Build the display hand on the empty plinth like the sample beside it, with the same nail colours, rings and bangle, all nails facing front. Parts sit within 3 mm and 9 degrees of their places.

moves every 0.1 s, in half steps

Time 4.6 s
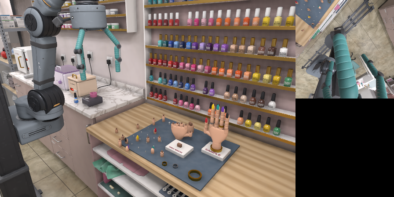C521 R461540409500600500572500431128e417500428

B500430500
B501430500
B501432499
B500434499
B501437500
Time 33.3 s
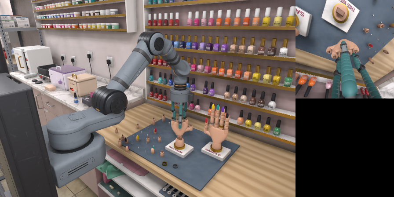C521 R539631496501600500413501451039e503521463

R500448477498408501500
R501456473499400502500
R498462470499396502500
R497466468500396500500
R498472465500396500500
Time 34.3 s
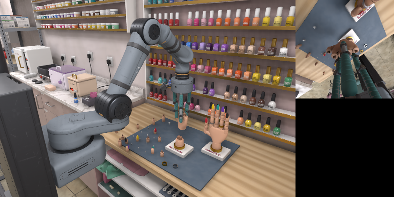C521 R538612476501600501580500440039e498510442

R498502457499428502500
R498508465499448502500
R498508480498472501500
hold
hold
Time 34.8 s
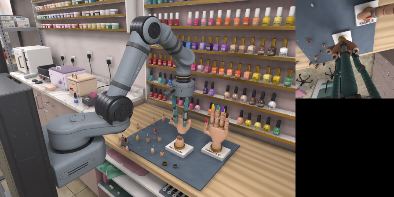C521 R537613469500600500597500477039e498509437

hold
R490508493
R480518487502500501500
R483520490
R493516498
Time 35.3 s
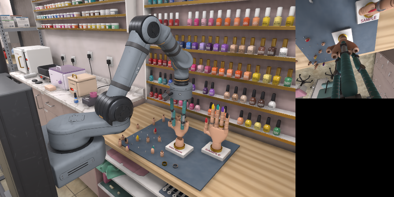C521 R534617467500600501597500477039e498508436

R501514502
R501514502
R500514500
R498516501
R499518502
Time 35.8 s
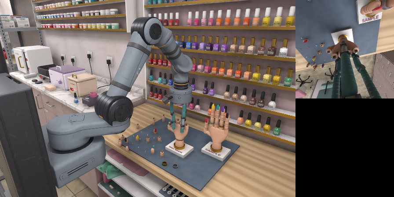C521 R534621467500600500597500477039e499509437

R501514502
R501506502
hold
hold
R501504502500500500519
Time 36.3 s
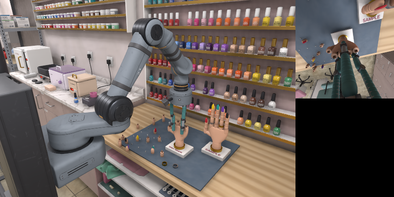C521 R534623467499600500597501477039e500510438

hold
hold
hold
hold
hold
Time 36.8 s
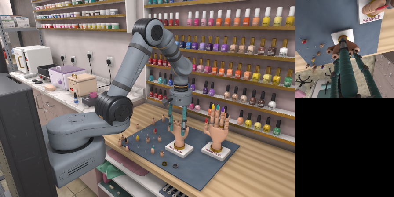C521 R534623467500600500597500477058e500510438

R500486500
R500464500
R494440500e476482474
R485420500500504500500
R468424519500510500472
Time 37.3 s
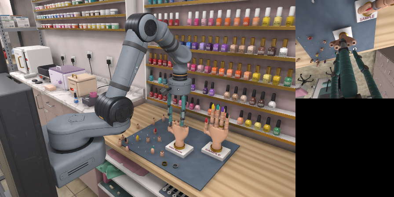C521 R532608467500600501597500475059e495506433

R442452560501518502500
R430484591499526502500
R436506604498530501500
R445520607500534500500
R450528608500536500500
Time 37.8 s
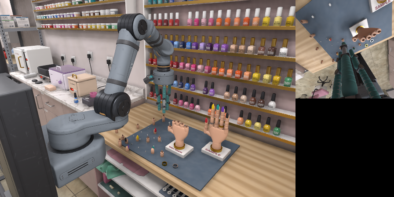C521 R515607493500600500586500449031e486506447

R454538607500538500500
R460546607502538499500
R466552605502536499500
R471558602502534499500
R479566595504532499500
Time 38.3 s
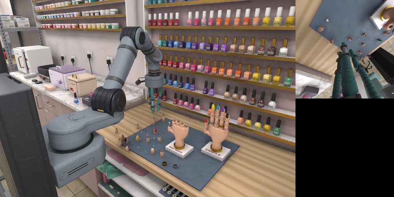C521 R505621522499600499564500423031e484518473

R489572584504526499500
R498566565504520499500
R502556545503514497500
R505538526
R505516509502502499500
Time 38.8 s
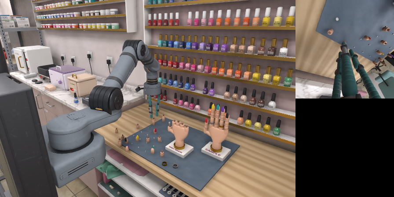C521 R504636535500600499552499415031e484532488

hold
hold
hold
R502534499500508500500
R504564499500516500500
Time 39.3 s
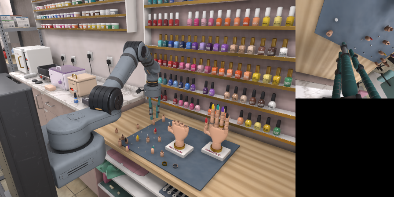C521 R505641535500600500549500413031e485534489

R504552501502512499500
R502522501502504499500
R499504498
R499500498500500500479
R500500500
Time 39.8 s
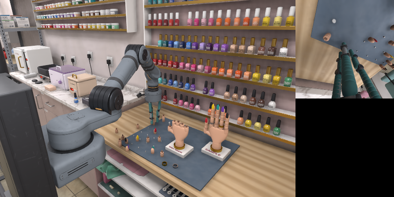C521 R505646535500600500545500411027e486537491

hold
hold
hold
hold
hold
hold
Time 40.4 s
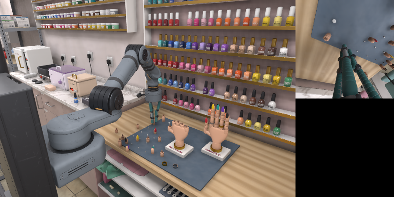C521 R505646535500600500545500411015e486537491

R501476498500498500500
R504448493500494500500
R510424478500482500500
R518410462500468500500
R528404444498454501500
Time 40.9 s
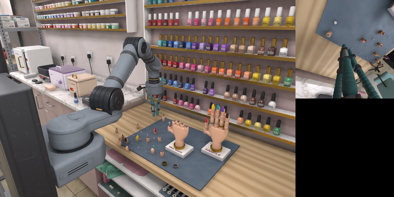C521 R507630530501600501557501418015e485527483

R534406430496444501500
R539414418496436501500
R545424408496432501500
R549436401498430501500
R551446396498430501500
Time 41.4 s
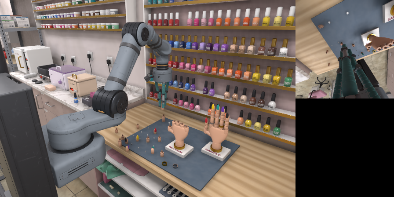C521 R519607508501600501594500465015e488512460

R552458392496432501500
R554468391496436501500
R553480395496446501500
R549492403498456501500
R538504423498470501500
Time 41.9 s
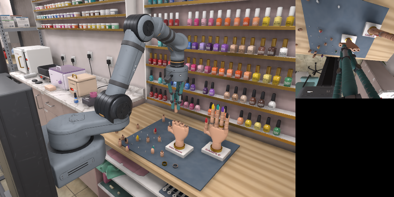C521 R533600479500600501598500520015e493507439

R526512445498482501500
R515510473498490499500
hold
hold
hold
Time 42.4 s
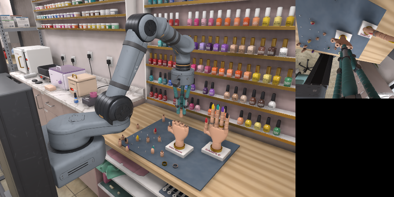C521 R537601472500600500596500529015e495507436

R486506494502508499500
R474514489502514501500
R481514491
R495514497
R501516502
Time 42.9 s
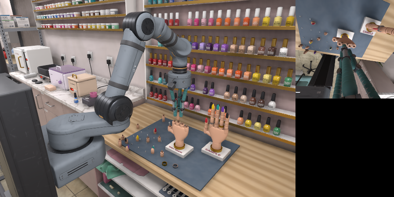C521 R533604470500600501597500523015e493505434

R501514502
R500514500
R499514498500502500500
R500510500
hold
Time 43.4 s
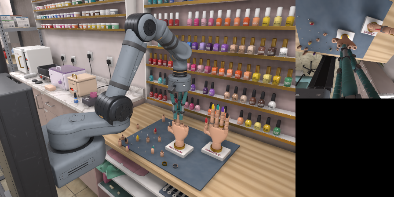C521 R533608470500600501598500522015e494506435

hold
R500502500500500500510
R500502500500500500509
hold
hold
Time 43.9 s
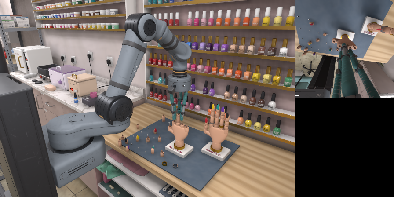C521 R533608470500600501598500522025e494506435

R500486500
R500464500
R490440501500498500506
R472424504500494500500
R442436508500490500500
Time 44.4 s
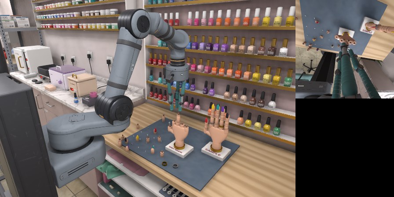C521 R529594471500600502597500525031e489503432

R404474515500484500500e443480477
R383508519498480501500e443484481
R380530518498478501500
R385546518498476501500
R388556517499474502500
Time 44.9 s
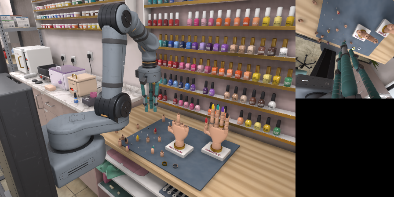C521 R498600475501600500590499544031e474499428

R392564516501474502500
R396570515501474502500
R400574514501474502500
R404580515501476502500e487514564
R415584514501480502500e490526574
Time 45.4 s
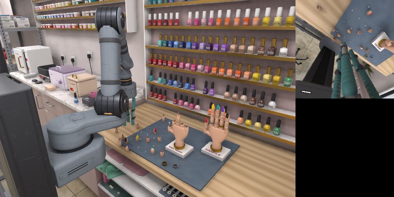C521 R470621479502600500577499564031e468500440

R428586510501482504500e484536575
R446578507501486504500e481542566
R462564507501492502500e483540544
R478542504501496504500e493528525
R492518502e502512506
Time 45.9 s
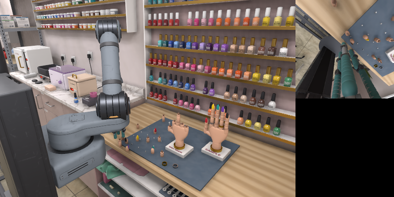C521 R459637480501600500571500571031e463510455

hold
hold
R502534499502482499500
R502564499502466499500
R502552499500474500500
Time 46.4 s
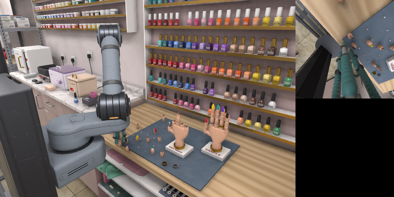C521 R459646480500600500559500581031e462515461

R500522500
hold
R500500500500500500479
hold
hold
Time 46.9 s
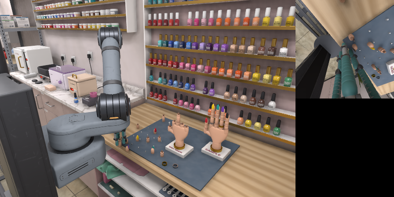C521 R459647481500600500558500582023e462517463

hold
hold
hold
hold
hold
R502478493500502500500
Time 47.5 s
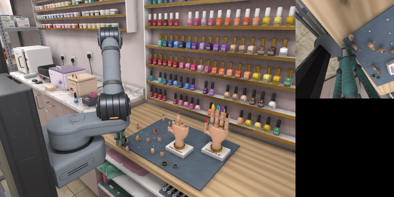C521 R459647481500600500558500582017e462517463

R506454486e512468447
R516434468500506500500e521458413
R529422454500512500500e528454394
R547416447498516501500e536456384
R562414447498518501500e535460382
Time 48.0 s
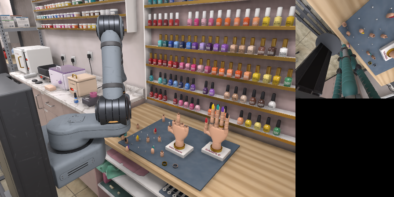C521 R464631473500600501563499578017e468506438

R573418450498522501500
R582426454498524499500
R593434461498526499500
R600438465498526499500
R606444470498526499500
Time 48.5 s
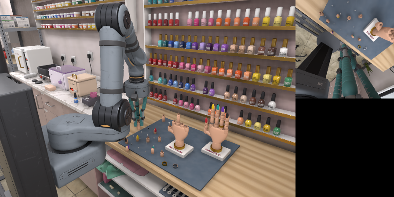C521 R489608460499600501580500561017e474500414

R609452475498526499500
R616460484498526499500
R620466491499524496500
R621476503499524496500
R618486514499522498500
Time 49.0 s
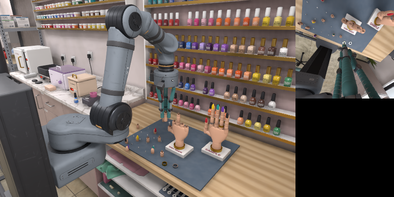C521 R520597456499600501592500540017e484502415

R609504531499518498500
R592518545499514498500
R559524548499510496500
R531524543501506496500
R514516527
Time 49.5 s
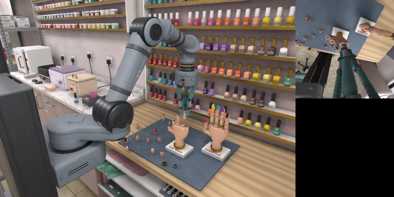C521 R540601467500600499596501529017e499510428

hold
hold
hold
R486508496501494502500
R475516493501488502500
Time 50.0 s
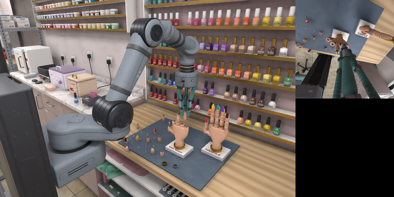C521 R540603467500600500595500530017e499510429

R482516495
R493514498
R498516501
R501516502
R500514500
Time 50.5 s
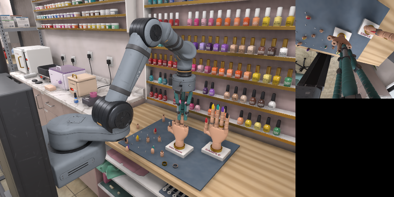C521 R537607467500600500594500534017e499510429

R500514500
hold
hold
hold
R500504500500500500510
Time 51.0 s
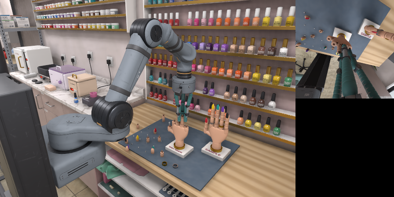C521 R537609467500600500594500533017e499510429

R500504500501500502508
hold
R500500500
R500486500
R500466500
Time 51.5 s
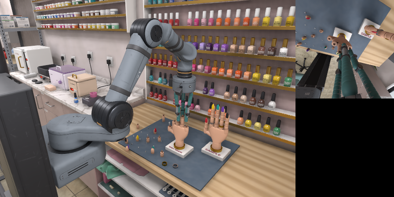C521 R537607467499600501594501533025e499510429

R495446495499500498511
R485430485
R469446465
R448488440e460478439
R438530428
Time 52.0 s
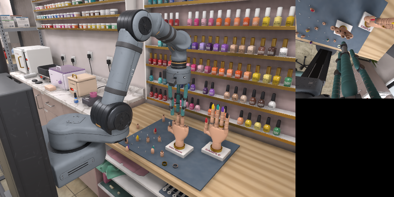C521 R530596459500600501594499534036e490504419

R443558431
R451578445
R459592458
R467598466
R475602472
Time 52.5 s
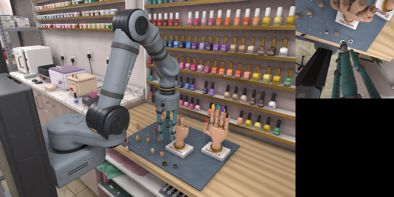C521 R517621444500600500594500533036e488504413

R482600480
R488596489
R495582495
R498564499
R498540499
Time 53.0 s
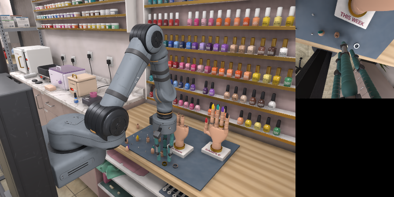C521 R515644441500600500594500533036e499514424

hold
R500500500
hold
hold
hold
R502518499
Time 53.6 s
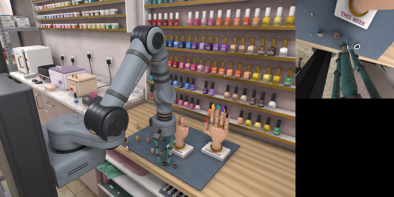C521 R515645441500600500594500533036e499516424

R502534499
R502528501
R502514501
hold
R499500498500500500477
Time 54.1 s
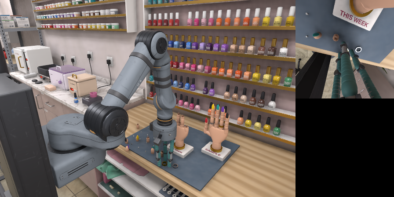C521 R515650441500600500594500533036e503520427

hold
hold
hold
hold
hold
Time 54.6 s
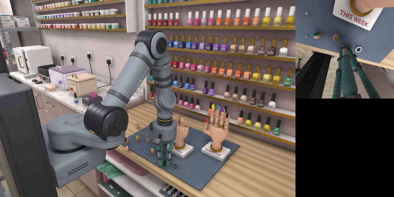C521 R515650441500600500594500533021e503520427

hold
hold
R500478500
R501452502502500499500
R503428503505502496500
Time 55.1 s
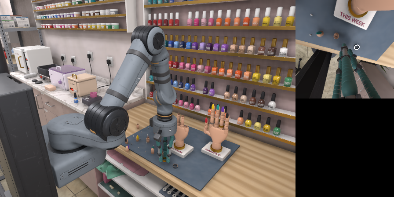C521 R515643441501600501594499533021e500516424

R505410505507502494500
R510398512510502491500
R516392518511502488500
R524392526513504488500
R534396538515504485500
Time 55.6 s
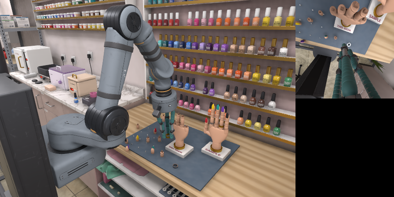C521 R520614446512599513594485530021e483502407

R543406550515504485500
R552416560515504487500
R558436565514502490500
R558456567510502491500
R550482559508502491500
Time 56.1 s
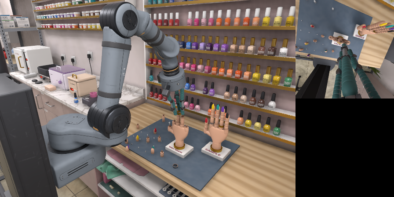C521 R534596463521595523593473525021e480500406

R537500543
R521504523
R506502507501500498500
R500500500
hold
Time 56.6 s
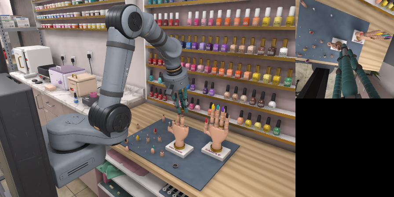C521 R537597467524594525592470524021e483501410

R499500498
R495506491
R491514484
R490516486
R494514493
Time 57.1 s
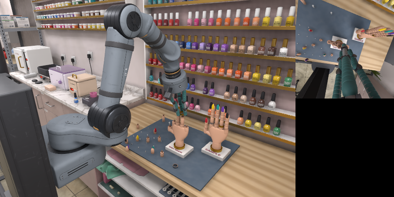C521 R536599464524594525592470524021e483501409

R500514500
R502514501
R503512503
R504508505499500502500
R504506505495500505500e518510512
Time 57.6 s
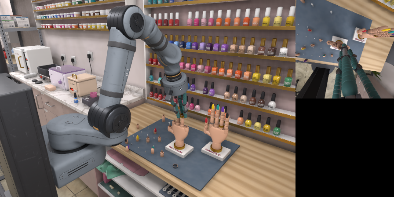C521 R536602465522595524593472525021e484502411

R505506505492500509500
R505506503487500512500
R504508505484500515500
R504510505482500516500
R502510501480500518500
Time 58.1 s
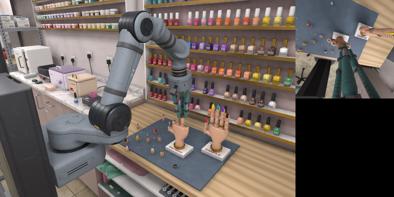C521 R537603466511599512595486527021e492505419

R502512501480500518500
R502514501484500515500
R501512502490500509500
hold
hold
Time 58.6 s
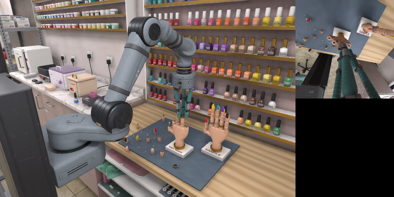C521 R537603466501600500596499528021e498509427

R500488500
R500468500502500499500
R501466502513500488500
R498480501526500476500
R498488501533500470500
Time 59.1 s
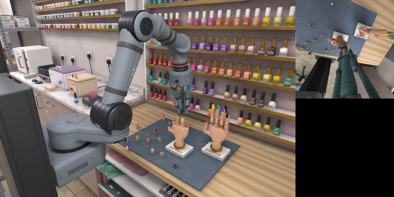C521 R537598467513598513595484527021e491505420

R499488502532500472500
R499492502520500482500
hold
hold
hold
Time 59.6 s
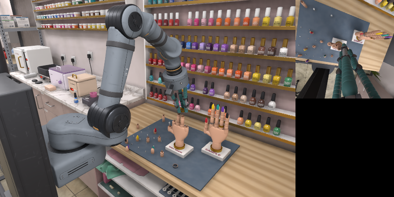C521 R537597467524594525592470524021e483501410

R495510491504500499500
R491518484507500496500
R492516486507498496500
R493514491
R500514500
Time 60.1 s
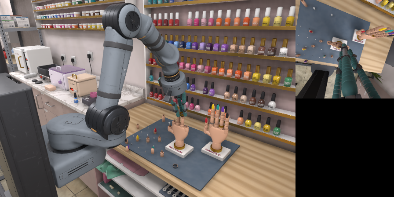C521 R536600464526592529591467524021e482501406

R503514503
R504512505498500501500
R504510505499500502500
R505508505495500505500
R505506505490500509500
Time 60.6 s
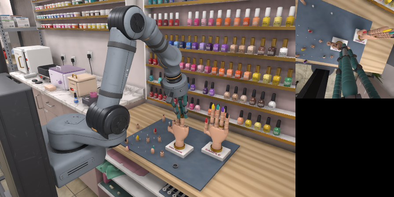C521 R537603465522594526593471525021e485502410

R503504503486502510500
R503504503485502513500
R502504501482500516500
R502506501480500518500
R502506501482500518500
